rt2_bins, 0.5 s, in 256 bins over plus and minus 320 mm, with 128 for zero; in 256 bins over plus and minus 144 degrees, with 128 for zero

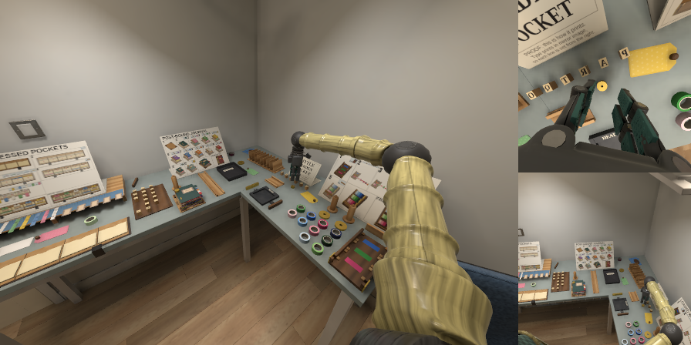R 808 -666 93, 1 0 -100, -84 54 -1, 40. Base. Head -29 30. Camera 130 -46 633, 76 -42 -50, -49 -87 0

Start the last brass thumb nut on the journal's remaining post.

0 128 126 121 128 128 129 164 128 128 128 128 128
